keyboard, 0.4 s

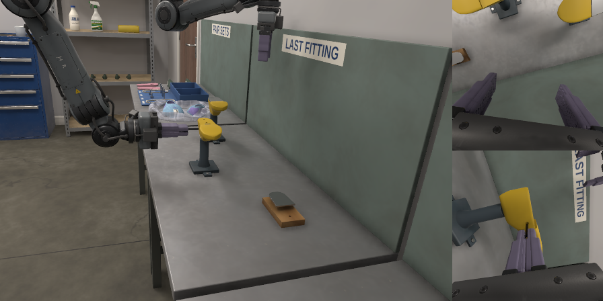R -107 312 958, 96 3 28, 4 -100 -4, 3. L 121 110 1101, 0 100 0, 17 0 98, 94. Base. Camera 1243, 2 36 93, 100 -5 0

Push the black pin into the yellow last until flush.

R> d9 w4 x3
